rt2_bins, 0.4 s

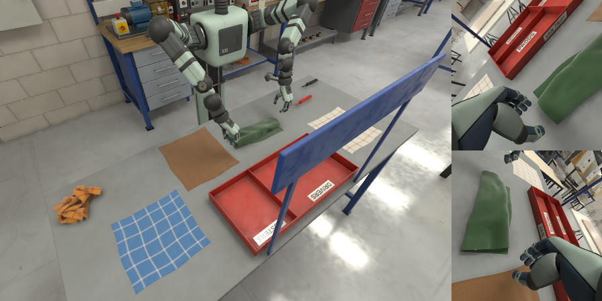R 482 -271 81, -17 -10 -98, 77 61 -20, 20, tips 13 23 104, 18 56 105, 4 56 105, -10 56 102. L 456 55 97, -34 -9 -94, -94 2 34, 40, tips 13 -13 104, 17 -66 106, 4 -66 105, -10 -66 102. Base. Camera 1077 -709 770, -57 40 -72, 59 81 -1

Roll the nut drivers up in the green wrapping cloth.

0 132 129 125 153 102 161 192 128 128 128 128 128 128 128 128 128 128 128 128 128 124 129 128 108 128 129 128 128 128 128 128 128 128 128 128 128 128 128 128 128 128
